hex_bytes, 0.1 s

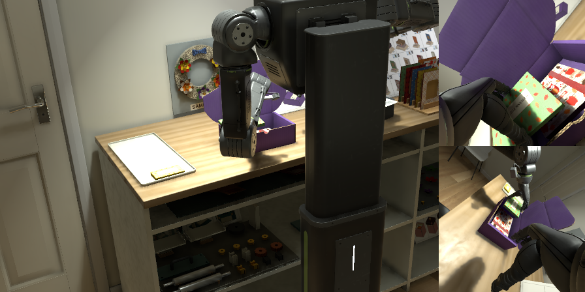R 295 595 1813, -4 98 17, -98 0 -20, 81, tips 13 -8 104, 18 86 105, 4 87 105, -11 87 102, -23 86 87. L 36 652 1713, -18 98 8, 35 14 -93, 81, tips 12 11 103, 18 -88 105, 4 -86 105, -10 -86 102, -24 -81 89. Base. Camera 1597, -3 40 92, 100 7 0

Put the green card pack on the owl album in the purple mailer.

8008008008008008000008008008008008008008008008008008008008008008008AE7D582B7DD8087CE1D1800800800800800800800800800800800800800800800800800800
